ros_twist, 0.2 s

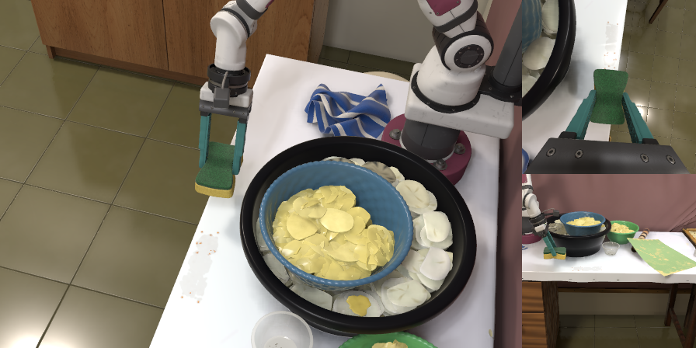R 206 -349 95, 38 2 -92, 5 -100 0, 47. Camera 912 -128 944, -63 -13 -76, -25 97 4

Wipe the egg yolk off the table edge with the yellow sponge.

finished: true
